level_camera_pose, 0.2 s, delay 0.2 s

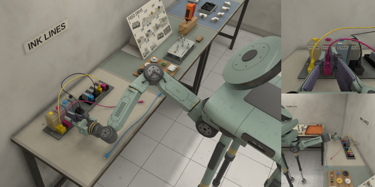R -289 1109 942, -84 15 53, 53 0 85, 11. Base. Camera 1192, 4 70 71, 100 -6 0
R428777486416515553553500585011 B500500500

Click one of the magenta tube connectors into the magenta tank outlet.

R428779486416515553553498585000
